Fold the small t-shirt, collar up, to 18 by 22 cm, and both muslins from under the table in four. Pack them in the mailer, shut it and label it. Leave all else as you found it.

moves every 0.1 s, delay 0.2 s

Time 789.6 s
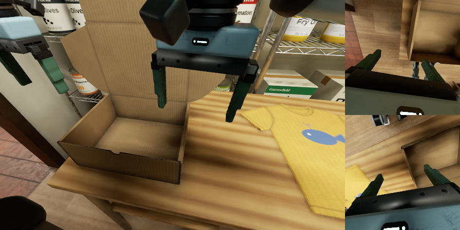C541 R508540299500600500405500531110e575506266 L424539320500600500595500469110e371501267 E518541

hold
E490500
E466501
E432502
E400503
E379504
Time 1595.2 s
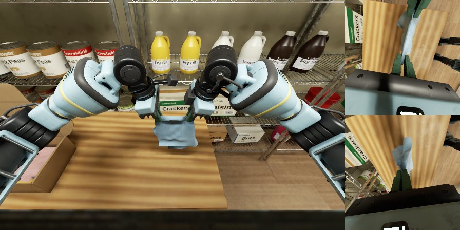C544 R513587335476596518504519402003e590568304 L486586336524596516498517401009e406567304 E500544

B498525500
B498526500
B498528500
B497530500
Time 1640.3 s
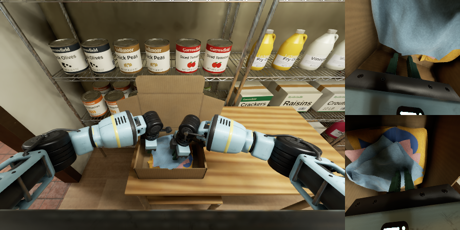C544 R501649331474596495514498401011e583587300 L467653344481598504516507401024e415585301 E500544

hold
L500500500
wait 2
L500502500
L501504500500500500493
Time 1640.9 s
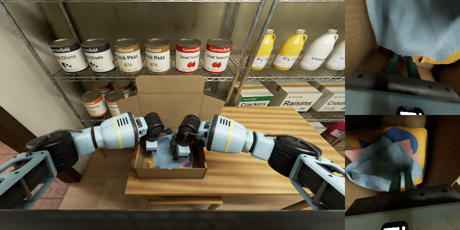C544 R501649331474596495514498401011e583587300 L468654344480598504515507401024e416585300 E500544

L501504500
L501502500
hold
L500500499500501500491
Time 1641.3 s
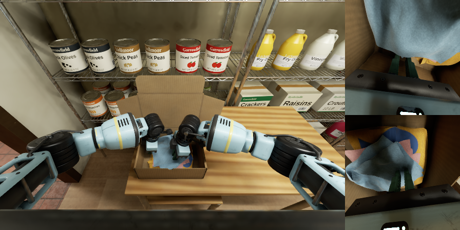C544 R501650331474596495514498401011e583587300 L468655344480598504515507401017e416586300 E500544

hold
L500500500500500500503
L500500500
hold
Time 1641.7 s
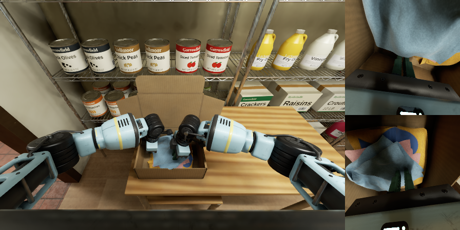C544 R501649331474596495514498401011e583587300 L468655344480598504515507401007e416586300 E500544

L500500500500500500495
hold
hold
hold
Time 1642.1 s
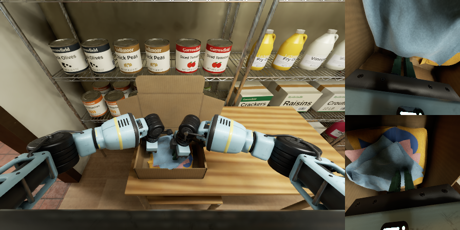C544 R501649331474596495514498401011e583587300 L468655344480598504515507401002e416586300 E500544

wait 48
L500499501501500500500
L500497502502501500500
L499496504504501501500
L499496505505502501500
L499496506506502501500
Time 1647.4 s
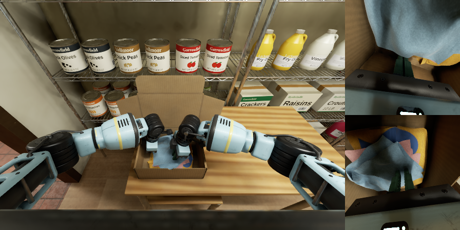C544 R501649331474596495514498401011e583587300 L468655345480598506514509401002e416585300 E500544

L500496506507502501500
L500498506507502501500
L500498506507502501500
L499498506507501501500
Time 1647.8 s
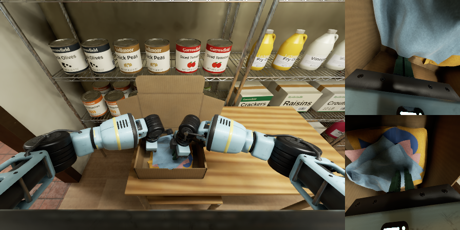C544 R501649331474596495514498401011e583587300 L468653347479596516511518402002e414585300 E500544

L499499506507501501500
L500500505505501501500
L500500504504501501500
hold
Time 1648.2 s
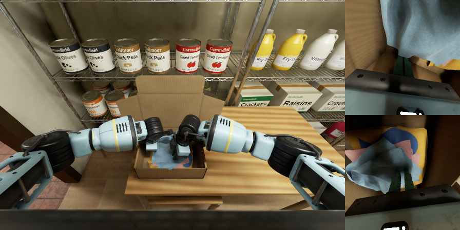C544 R501649331474596495514498401011e583587300 L467653350478594526509528404002e414585300 E500544

hold
hold
R499497500500501500500
R498493501499502500503
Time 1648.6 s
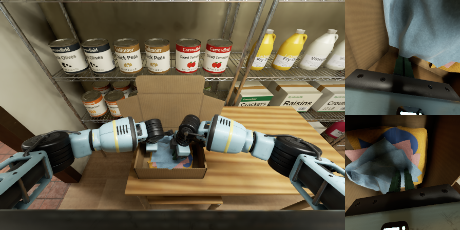C544 R501649331474596495514498401011e583587300 L467652350477593528508531405002e414585300 E500544

R497492503498502500500
R495494505498502500496
R493498506
R493502507499501500493
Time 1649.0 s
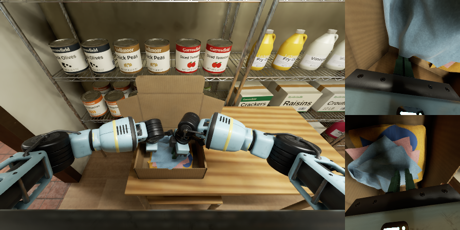C544 R499647333474596493511496401013e581586301 L467652350477593528508531405002e414585300 E500544

R495506504500500500500
R499509502
R501511500
R500509500
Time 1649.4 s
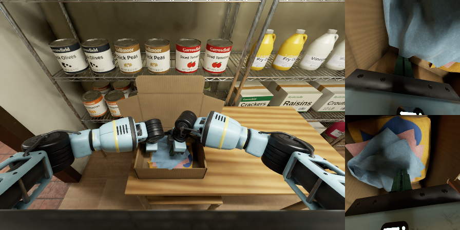C544 R497649334474596493511496401003e578587301 L467652350477593528508531405002e414585300 E500544

hold
hold
R500500500
hold
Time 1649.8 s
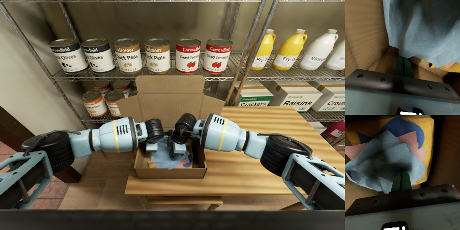C544 R497651334474596493511496401003e578588301 L467652350477593528508531405002e414585300 E500544

R500501500
R501502499500500499500 L500500501501500500500
R502503499
R503502499499500498500 L500500501502501500500
R504501498499500498500 L500500501503501501500
R504500497499500498500 L500500502503500501500
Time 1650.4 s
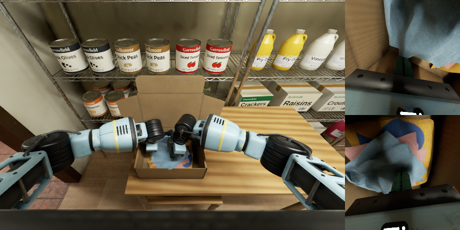C544 R498652334476597493511495401003e578588300 L467652351477593530507533406002e413585300 E500544

R505500497498500498500 L500500502503500500500
R506500497 L500500502503501500500
R507500497498500498500 L499500502503501500500
R508500497 L500499503e499496502
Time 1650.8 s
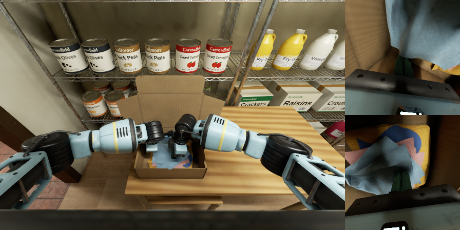C544 R500652333478597491511493401003e578588301 L467652352477591534506537407002e413585300 E500544

R508500497499499499500 L500499503502500500500
R507501497499499499500 L501499503502500500500
R505500498499500499500 L500500502502500500500
R503500499499500499500 L500500501
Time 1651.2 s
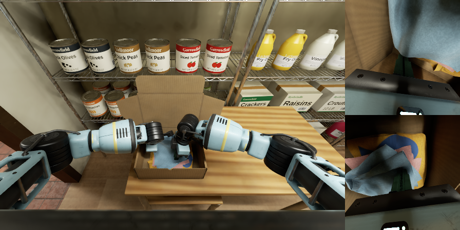C544 R503652331480597489512491401003e580588300 L467652353477590537506540408002e413584300 E500544

hold
hold
hold
L500500501501501500500
R500499500 L500500503503502501500
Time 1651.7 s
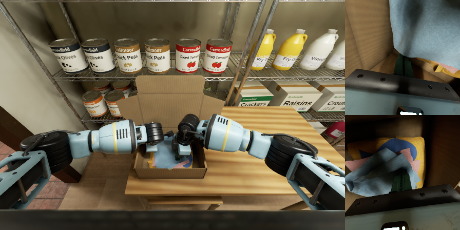C544 R504652331481597488511490401003e581587300 L467652353477589538506541409002e413584300 E500544

R500499499 L499499504505503501500
L500498505506503500500
L500499506506503500500
L500499506506503501500
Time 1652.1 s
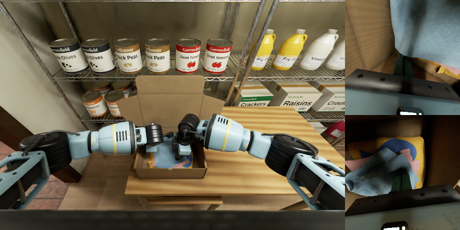C544 R504652331481597488511490401003e581587300 L467652354478587545503546411002e412584300 E500544

R500500499 L500499505507503501500
L500498505507503500500
L499499504505503500500
R501500500 L499499504503502500500
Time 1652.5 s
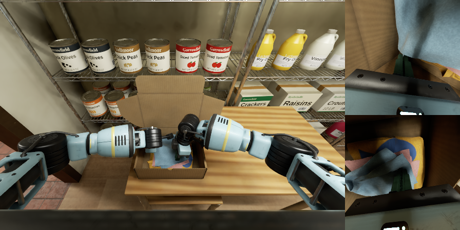C544 R504652331481597488511490401003e581587300 L467651357479582554498555416002e411584299 E500544

L500500502502501500500
L500500501
hold
hold
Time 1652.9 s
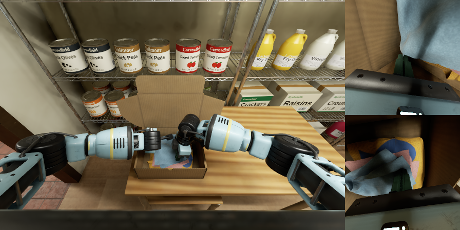C544 R504652331481597488511490401003e581587300 L467651358480580557497557418002e410584299 E500544

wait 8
R500499500 L500500500500500500506
L500501500500500500513
R500498500 L499500500
R500496500 L499499499500500500503
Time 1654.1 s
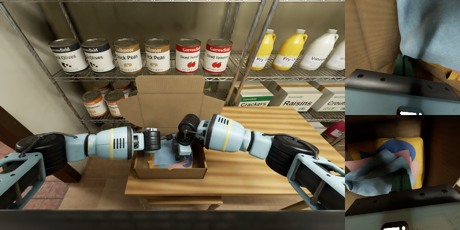C544 R504652331481597488511490401003e581587300 L467651358480580557497557418015e410585299 E500544

R500493500 L499496499
R500490500500500500505 L499494499
R501485500501500500500 L499489498499500500500
R503479501502501500507 L499483496497501498500
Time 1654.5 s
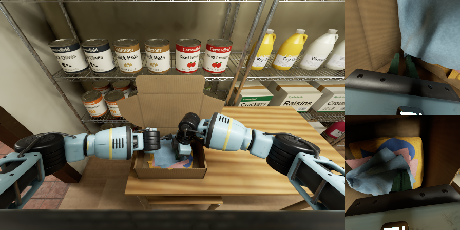C544 R504649331481597488512490401003e582586301 L467650358480580557497557418018e409584299 E500544

R506472503505502500500 L500475492493500496500
R510468505507503500504 L501470489490499494503
R514469506508504500500 L503469486488501492503
R516472508508504500504 L502471484488503491500e482483499
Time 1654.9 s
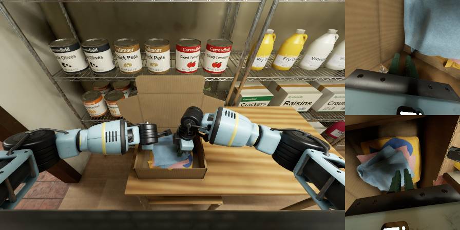C544 R507637332481598495509497400014e587581301 L467640354485586549500550413021e405579299 E500544

R517474508508504500500 L502472481488504490500e481484497
R517475509509503500503 L504472480488504489500e482486496
R516477509509503500500 L505474479488504489500
R515481509508502500500e516487497 L505478480489503490500
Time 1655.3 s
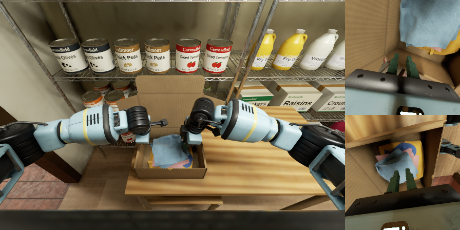C544 R514626335481598509503510401021e595576300 L468627346501594534501534406021e397573298 E500544

R513486508507501500500 L503485483491502492500
R510492506505501500500 L503490487494502493500
R505496503 L501496492497501496500
R502498501501500500500
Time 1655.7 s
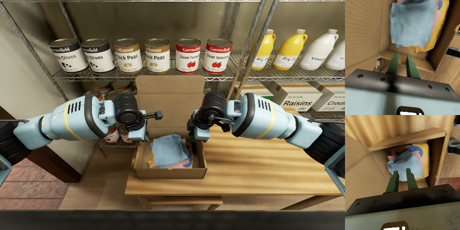C544 R519620339481596520501520402021e601572299 L470620339514597522501522402021e392570296 E500544

R500500500
L500500501
hold
hold
R505495500499499502500 L496495500499500497503
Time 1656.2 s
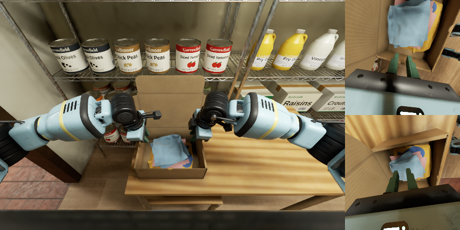C544 R520619339481596520501521402021e602572299 L470619338515597521501521402021e392570295 E500544

R510489500499499505496 L490489500499501494504
R516482501499498509500 L484482501499502492500
R521478501499498511493 L481479501498502490500
R523475503499498512500 L480476502498502488500
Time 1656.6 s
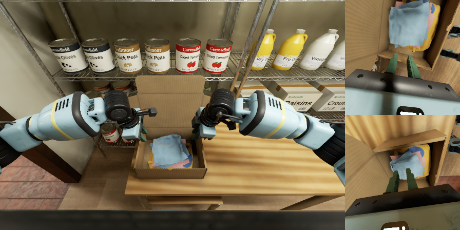C544 R524615339474595519501520402017e607571295 L466615338522595520501520402025e386569292 E500544

R523476505498498512497 L479477502498502488504
R523478506497498511500 L478478504498502489500
R525478507497498511500 L477478505498502489500
R526477508496498511500 L477477506497502490500
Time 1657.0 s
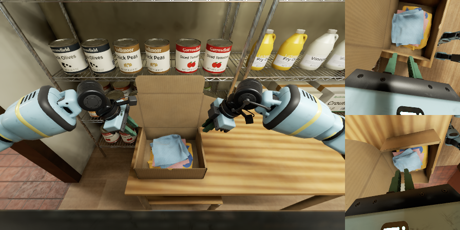C544 R534605341457589515500517401011e618568287 L457605339539591516501517401029e376566284 E500544

R528477509496499510500 L476477508496501491500
R529477511496499510500 L476478511496501491500
R528479513495499510496 L476480513497501491504
R525481515495499510500 L478482514497501491500
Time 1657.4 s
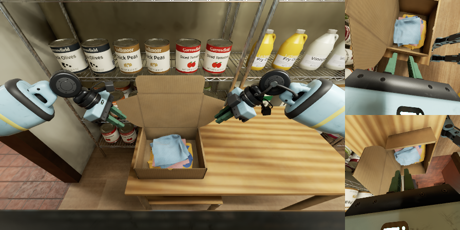C544 R545595345444582509500512401011e624566282 L447595343552585511501512401029e371564278 E500544

R522484516496499510500 L481484514497501492500
R517489519495499509500 L485489514496501493500
R513493522495499508500 L489493515496501493500
R510496526494500506500 L492495519497500494500
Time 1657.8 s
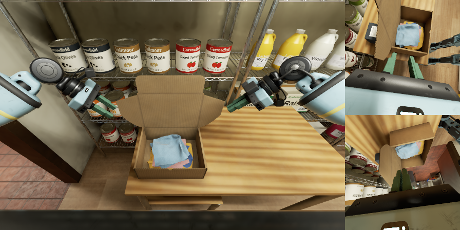C544 R555588352432573503501504400003e624565283 L438588348562578506501508400033e371563278 E500544

R509498528494500505500 L493496522497500496500
R508498531494500505500 L496498524497500496500e516496518
R507499533494501504500 L498498526497500496500
R505499529495501503500 L499499522498500498500
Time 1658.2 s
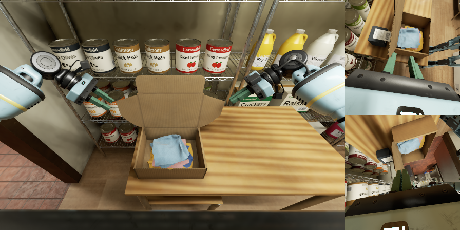C544 R559587364426567496501495400003e614564292 L435587357568573502501503400033e376563284 E500544

R504501522496500502500 L500500517498500498500
R502500513 L501500509
L501499503
hold
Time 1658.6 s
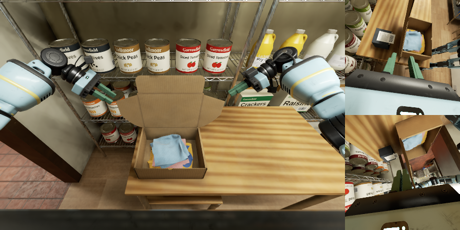C544 R561586374423564492502489401003e602559301 L435586365571570500500500400033e382562291 E500544

hold
hold
hold
hold
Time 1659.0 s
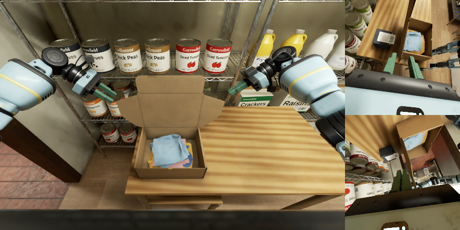C544 R561586374424564492501490401003e602559301 L435586365571571500501500400033e382562291 E500544

R501500500
hold
hold
hold
R497502500 L502502500
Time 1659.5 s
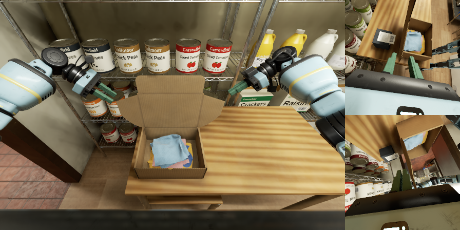C544 R561586374424564492501490401003e602559301 L435586365571571500501500400033e382562291 E500544

R495505500 L504504500500500500496
R492508500 L507507500
R490509500 L509509500500500500496
R489509499 L510510500
R489509498 L509510500500500500495
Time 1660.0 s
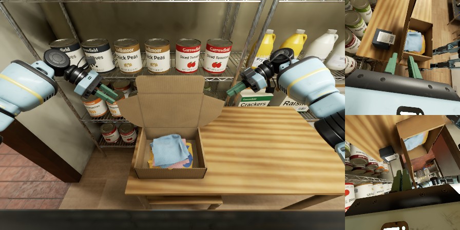C544 R558589374424564492501490401003e602561301 L437589365571571500501500400026e383564291 E500544

R488510498 L509509500
R488510498 L510509500500500500494
R488510498 L509509500
R490509496 L507508500500500500485
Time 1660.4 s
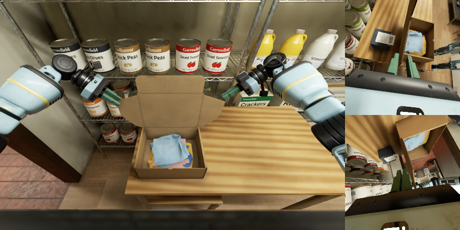C544 R553593373424564492501490401003e602564301 L441593365571571500501500400016e384566292 E500544

R493505495 L504504500
R498501495 L502501500
R500500497
hold
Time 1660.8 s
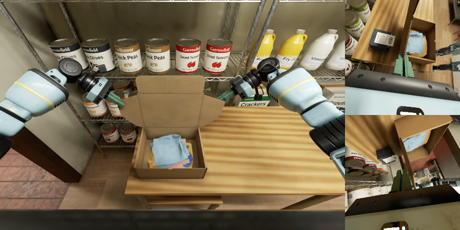C544 R550596371424564492501490401003e603567299 L444595365571571501501500400003e385567292 E500544

R500500500
hold
hold
R501500498 L501501498500498500500
R501500496 L501501497500496500500
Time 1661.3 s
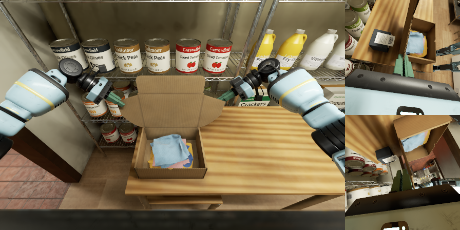C544 R550596371424564492501490401003e603567299 L444595365571571501501500400003e385567292 E500544

R501500494501500500500 L501502496500493500500
R501499492502500500500 L501502495500491500500
R501500491502500500500 L501502493499489500500
R500500490502500501500 L501502492499487500500
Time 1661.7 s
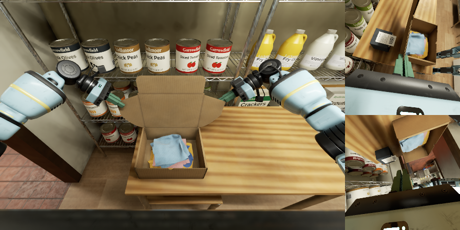C544 R550596368424564493501491400003e607568297 L444595364570571508510501401003e381568288 E500544

R500500490502500500500 L502501491499486500500e482497483
R500500490502500500500 L502501491499485500500
R499500490502500500500 L502501492499485500500
R498500491502500500500 L503501492499485500500
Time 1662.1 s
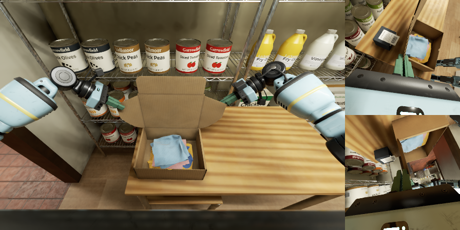C544 R550596364424564496501494400003e612570292 L445595360568570521529500404003e374567281 E500544

R497500491502500500500 L503501492499485500500
R497500491502500500500 L504501493499486500500
R497500491503500500500 L504501493499486500500
R496500492 L504501493499486500500
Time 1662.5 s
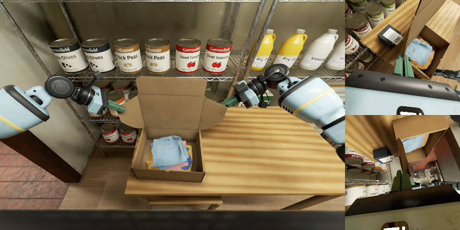C544 R549596360424565498501497400003e616571289 L446595357562570534548500413003e369566275 E500544

R496500493502499501500 L504501494499487501500
R497500494 L504501496500489500500
R497500495501500500500 L503500497500492500500
L502500498499494500500
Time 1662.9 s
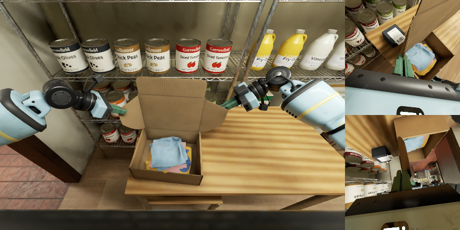C544 R548596357423564500501501400003e618572286 L448595354555570545564500423003e367566272 E500544

R499500499
hold
hold
R502499501
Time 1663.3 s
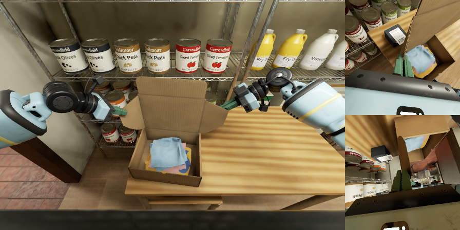C544 R547596356423564500501501400003e619572285 L449595353552571548567500426003e367565272 E500544

R505496502
R508493503
R511491504501500500506
R512490503
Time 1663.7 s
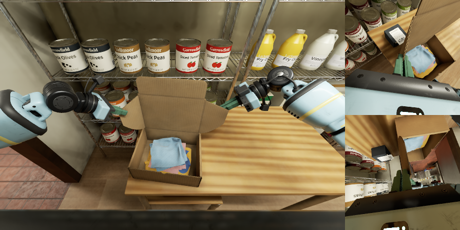C544 R549594357423564500501501400003e619571286 L449595353552571547567500426003e367565272 E500544

R512490502500500500511
R512490500
R511491499500500500511
R509493498
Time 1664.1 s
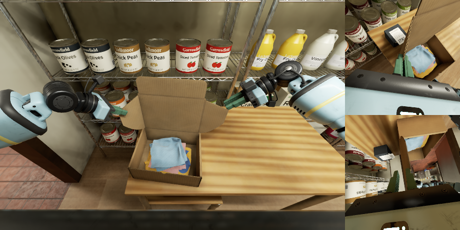C544 R554590358423564501501502400019e620569285 L449595353552571547567500426003e367565272 E500544

R506495497
R503497497
hold
hold
